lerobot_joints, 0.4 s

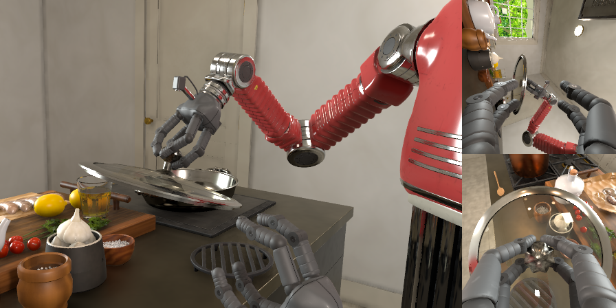R joints 16 48 -3 127 -123 83 -83, 500 -294 231, 61 31 -73, 46 -89 0, 5, tips 19 -11 142, 18 10 142, -18 11 142, -18 -10 142. L joints -7 -4 0 99 -67 64 -104, 439 30 173, 43 -80 41, -25 33 91, 66, tips 18 41 147, 18 -41 147, -18 -41 147, -18 41 147. Torso joints 617. Camera 589 512 379, -26 -95 -17, -97 25 4
{"right_j1.pos": 16.5, "right_j2.pos": 48.4, "right_j3.pos": -3.3, "right_j4.pos": 127.1, "right_j5.pos": -122.8, "right_j6.pos": 82.7, "right_j7.pos": -82.8, "right_grip.pos": 4, "right_thumb_x.pos": 19.0, "right_thumb_y.pos": -11.3, "right_thumb_z.pos": 142.5, "right_index_x.pos": 18.4, "right_index_y.pos": 9.9, "right_index_z.pos": 142.2, "right_middle_x.pos": -18.4, "right_middle_y.pos": 10.7, "right_middle_z.pos": 142.2, "right_ring_x.pos": -18.4, "right_ring_y.pos": -10.4, "right_ring_z.pos": 142.1, "left_j1.pos": -6.6, "left_j2.pos": -3.6, "left_j3.pos": -0.3, "left_j4.pos": 99.4, "left_j5.pos": -67.4, "left_j6.pos": 63.8, "left_j7.pos": -103.6, "left_grip.pos": 52, "left_thumb_x.pos": 18.4, "left_thumb_y.pos": 41.0, "left_thumb_z.pos": 147.0, "left_index_x.pos": 18.4, "left_index_y.pos": -40.9, "left_index_z.pos": 146.7, "left_middle_x.pos": -18.4, "left_middle_y.pos": -40.9, "left_middle_z.pos": 146.7, "left_ring_x.pos": -18.4, "left_ring_y.pos": 40.9, "left_ring_z.pos": 146.7, "t1.pos": 616.6}

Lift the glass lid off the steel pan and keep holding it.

{"right_j1.pos": 28.9, "right_j2.pos": 38.8, "right_j3.pos": -18.0, "right_j4.pos": 124.0, "right_j5.pos": -127.2, "right_j6.pos": 85.6, "right_j7.pos": -83.6, "right_grip.pos": 0, "right_thumb_x.pos": 18.2, "right_thumb_y.pos": -2.2, "right_thumb_z.pos": 138.3, "right_index_x.pos": 18.4, "right_index_y.pos": -6.3, "right_index_z.pos": 133.4, "right_middle_x.pos": -18.4, "right_middle_y.pos": -5.2, "right_middle_z.pos": 134.2, "right_ring_x.pos": -18.4, "right_ring_y.pos": 5.6, "right_ring_z.pos": 134.0, "left_j1.pos": -7.8, "left_j2.pos": -4.4, "left_j3.pos": -0.2, "left_j4.pos": 99.1, "left_j5.pos": -66.8, "left_j6.pos": 63.1, "left_j7.pos": -102.7, "left_grip.pos": 52, "left_thumb_x.pos": 18.4, "left_thumb_y.pos": 40.7, "left_thumb_z.pos": 147.0, "left_index_x.pos": 18.4, "left_index_y.pos": -41.4, "left_index_z.pos": 146.7, "left_middle_x.pos": -18.4, "left_middle_y.pos": -41.4, "left_middle_z.pos": 146.7, "left_ring_x.pos": -18.4, "left_ring_y.pos": 41.4, "left_ring_z.pos": 146.7, "t1.pos": 616.3}
